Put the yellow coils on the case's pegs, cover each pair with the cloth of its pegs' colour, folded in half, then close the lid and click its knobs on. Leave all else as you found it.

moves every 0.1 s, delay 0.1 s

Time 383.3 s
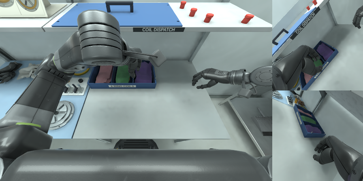C557 R584600326486598515431479570012t515533625i521560626m504560625r488561622l473563609e636548233 L498562320503600509469510405024t515472624i521434626m504434625r488433621l472432609e423553317 E500554

L493449498497491501500e495432495
L490451500497491501500e490435488
L488451501497492500500e486437481
L487451502498492500500e484440476
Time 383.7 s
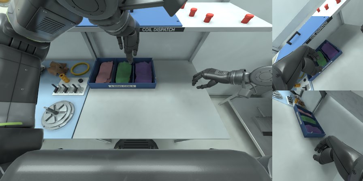C557 R584600326486598515431479570012t515533625i521560626m504560625r488561622l473563609e636548233 L495543320501600506481506402024t515472624i521434626m504434625r488433621l472432609e419527313 E500554

L486452502498492500500e485443471
L486452504498492500500e488445467
L485453506497492500500e490450465
L484455513497492500500e494456466
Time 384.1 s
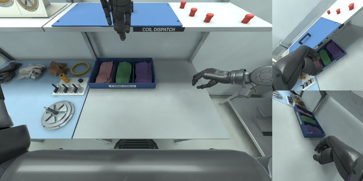C557 R584600326486598515431479570012t515533625i521560626m504560625r488561622l473563609e636548233 L490524321500600502492502400024t515472624i521434626m504434625r488433621l472432609e414505301 E500554

L484460521497492500500e498463469
L485470533e501473476
L487479540500498500500e503487489
L490489540e505498501
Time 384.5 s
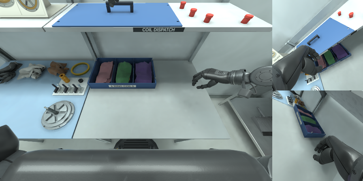C557 R584600326486598515431479570012t515533625i521560626m504560625r488561622l473563609e636548233 L485511333500600499499499400024t515472624i521434626m504434625r488433621l472432609e413495291 E500554

L492496534
L494499525
L496499517
L498499508
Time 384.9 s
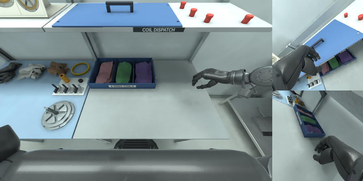C557 R584600326486598515431479570012t515533625i521560626m504560625r488561622l473563609e636548233 L483510343500600499499499400024t515472624i521434626m504434625r488433621l472432609e415496293 E500554

hold
hold
hold
hold
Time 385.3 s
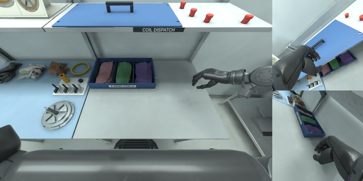C557 R584600326486598515431479570012t515533625i521560626m504560625r488561622l473563609e636548233 L483510344500600500499500400024t515472624i521434626m504434625r488433621l472432609e415496294 E500554

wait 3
Lt500502500i500498500
Lt500510502i501488502m500494502r500505498l501501500
Lt500523502i502474502m500481503r501520485l504513495
Lt500533499i502467499m501468501r502527466l507528479
Lt501530497i502473496m502468498r502520454l506528460
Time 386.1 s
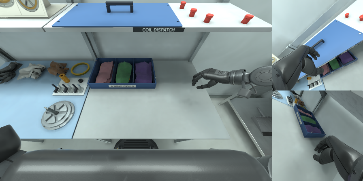C557 R584600326486598515431479570012t515533625i521560626m504560625r488561622l473563609e636548233 L483510344500600500499500400066t514493626i523409628m504416628r489453605l476446603e415496294 E500554

Lm502478498r501507461l502515459
Lm501490498r500499480l500502476
Li500498500r500499493l499497491
Lr500500498l500499496
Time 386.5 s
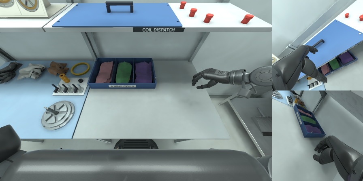C557 R584600326486598515431479570012t515533625i521560626m504560625r488561622l473563609e636548233 L483510344500600500499500400096t515512623i524394624m506394625r490460568l478461563e415496294 E500554

L498499502t500493501i500509501m500503500l501500496
L498500510t500489501i500515501m500509500
L498502521t500488501m500512500
L498504534t500488500i500511500m500512500
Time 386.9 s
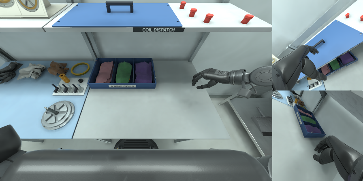C557 R584600326486598515431479570012t515533625i521560626m504560625r488561622l473563609e636548233 L483511348500600500499500400082t515502624i524408625m506402625r490460566l479461560e417497295 E500554

L498506544t500488500i500512500m500512500
L498507548t500487500i500512500m500512500e521507513
L498506549t500494500i500505500m500512500e524507513
L498505549t500496500i500503500m500505500e527508513
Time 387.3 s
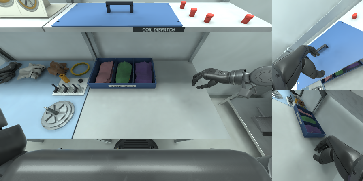C557 R584600326486598515431479570012t515533625i521560626m504560625r488561622l473563609e636548232 L483513363500600499499499400057t515489624i524420625m506415625r490460566l479461559e422499299 E500554

L498507547t500497500i500502500m500505500e529509514
L498514545t500501500i500501500m500501500
L498520539t500489499i499506500m500507499r500499498l500500499
L498525526t500498500i500501500m500501500r500499500l500500501
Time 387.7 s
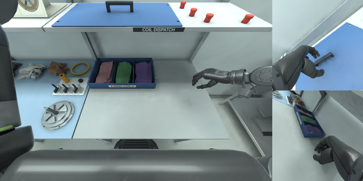C557 R584600326486598515431479570012t515533625i521560626m504560625r488561622l473563609e636548232 L483518383500600499499499400049t515486624i524422625m506422625r490460566l479461559e435505306 E500554

L498526513t500490499i500505500m500505499r500500499l500500499
L498522503t500503500i500497500m500498500r500500501l500500501
L498515500i500498500
L499507498
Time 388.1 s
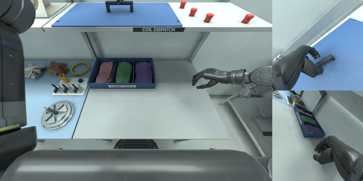C557 R584600326486598515431479570012t515533625i521560626m504560625r488561622l473563609e636548232 L482527387500600500499500400044t515482624i523423625m506423625r490460566l478461560e433509308 E500554

hold
L500499499500501500500
hold
hold
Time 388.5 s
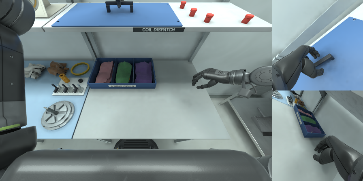C557 R584600326486598515431479570012t515533625i521560626m504560625r488561622l473563609e636548232 L482528387500600500499500400047t515484624i523422625m506422625r490460566l478461560e432510308 E500554

Lt500499500
Lt500495500i500505500m500504500
hold
Lt500496500i500505500m500504500
Lt500496500i500505500m500504500
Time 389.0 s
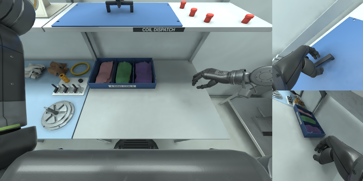C557 R584600326486598515431479570012t515533625i521560626m504560625r488561622l473563609e636548232 L482528387500600500499500400039t515480624i523427625m506426625r490460566l478461560e432510308 E500554

Li500505500m500504500
Lt500497500i500505500m500504500
Lt499497500i500505500m500504500
Lt499497500i500505500m500504500
